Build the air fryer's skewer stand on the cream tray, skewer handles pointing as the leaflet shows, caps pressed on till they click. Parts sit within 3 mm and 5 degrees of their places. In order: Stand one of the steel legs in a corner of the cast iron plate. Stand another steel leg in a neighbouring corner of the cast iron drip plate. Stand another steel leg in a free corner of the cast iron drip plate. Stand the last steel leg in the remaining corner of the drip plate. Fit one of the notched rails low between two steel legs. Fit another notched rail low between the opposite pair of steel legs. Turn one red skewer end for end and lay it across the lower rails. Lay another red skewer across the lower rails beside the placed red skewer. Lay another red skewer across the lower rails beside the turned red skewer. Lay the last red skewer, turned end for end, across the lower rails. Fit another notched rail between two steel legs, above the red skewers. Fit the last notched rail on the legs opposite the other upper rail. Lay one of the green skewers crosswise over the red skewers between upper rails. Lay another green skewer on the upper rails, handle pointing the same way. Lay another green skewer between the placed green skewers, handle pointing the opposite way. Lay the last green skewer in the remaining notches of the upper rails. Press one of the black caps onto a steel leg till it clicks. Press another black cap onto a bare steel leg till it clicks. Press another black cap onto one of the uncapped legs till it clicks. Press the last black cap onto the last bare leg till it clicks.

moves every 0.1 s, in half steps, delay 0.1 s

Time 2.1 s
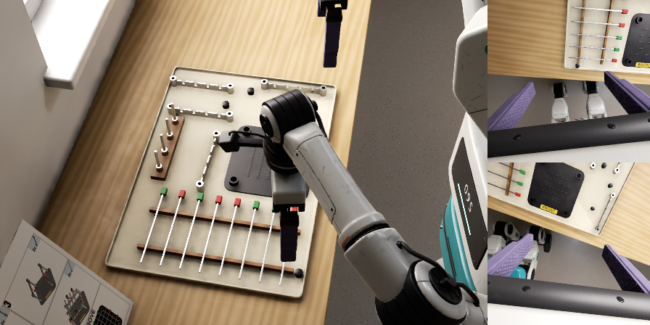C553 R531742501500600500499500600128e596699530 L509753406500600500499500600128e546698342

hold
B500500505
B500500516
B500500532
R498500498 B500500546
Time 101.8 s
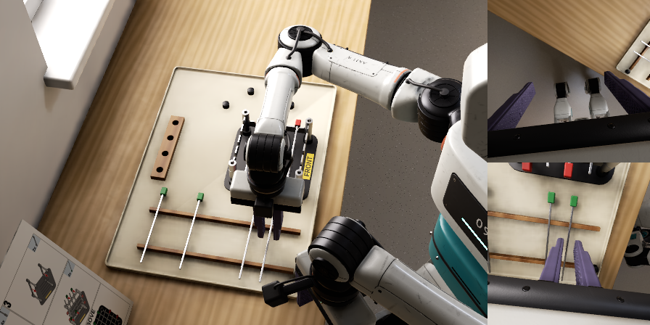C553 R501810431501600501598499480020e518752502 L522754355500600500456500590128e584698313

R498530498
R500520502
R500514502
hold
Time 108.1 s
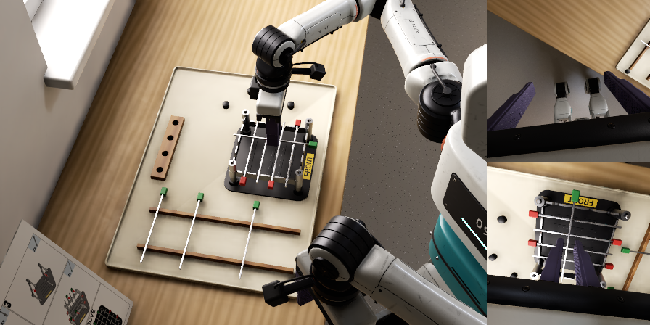C553 R505797485500600500486500401020e561742532 L522753355500600500456500590128e584698313

R478498421500434500500
R475500406500422500500
R474500402500420500500
R474500402498420500500
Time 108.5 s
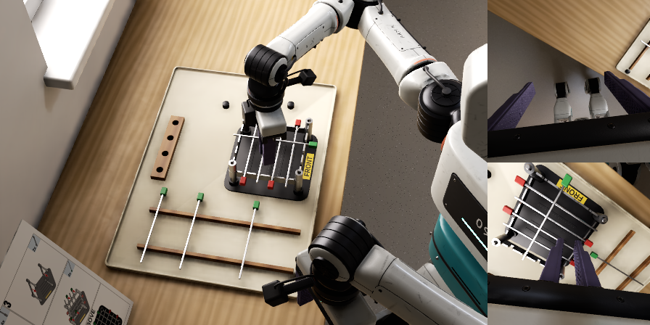C553 R500796467500600501537501407020e542744524 L522753355500600500456500590128e584698313

R474502402498418500500e415508441
R476512404500418500500e421506436
R476528404500420502500e432510435
R476548414498430502500
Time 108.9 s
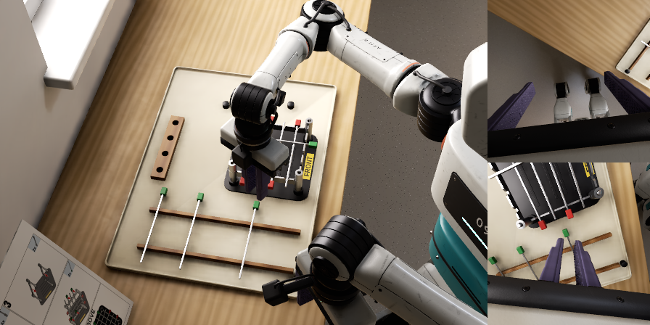C553 R495798445500600501585500447020e524747510 L522754355500600500456500590128e584698313

R482566433498446500500
R489566460498466500500
R494548483498484502500
R498530498
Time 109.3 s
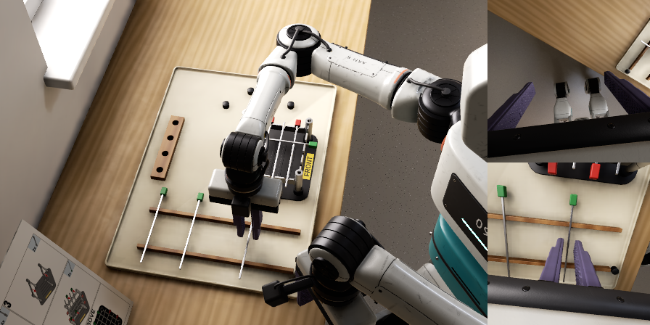C553 R491812433500600500598500480020e518751502 L522753355500600500456500590128e584698313

R500522500
R500514500
hold
hold
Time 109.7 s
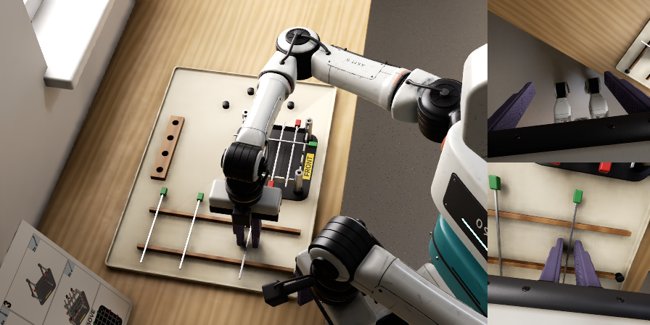C553 R491815432500600500598500480020e518752503 L522753355500600500456500590128e584699313

hold
R500500500500500500480
hold
hold
hold
